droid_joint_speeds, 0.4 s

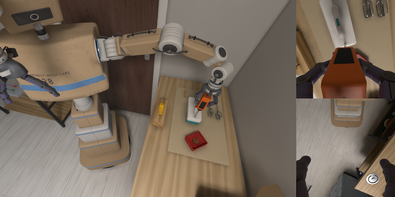R joints 155 -13 -106 72 -85 68 78, 284 -13 472, 0 0 -100, 0 100 0, 126, tips 0 -74 146, 0 74 147. L joints 131 45 123 57 42 54 22, 283 718 235, 0 1 -100, 63 78 0, 35, tips 0 25 145, 0 -27 145. Torso joints 551. Base. Camera 649 299 838, -60 16 -78, 22 98 3

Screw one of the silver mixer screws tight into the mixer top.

[0.01, -0.03, -0.03, -0.03, 0.01, 0.02, -0.01, 0.00, 0.000, 0.000, 0.000, 0.000, 0.000, 0.000, -0.03, 0.03, 0.04, -0.04, -0.01, 0.01, 0.00, 0.84, 0.000, 0.000, 0.000, 0.000, 0.000, 0.000, -0.001, 0.000, 0.000, 0.000]
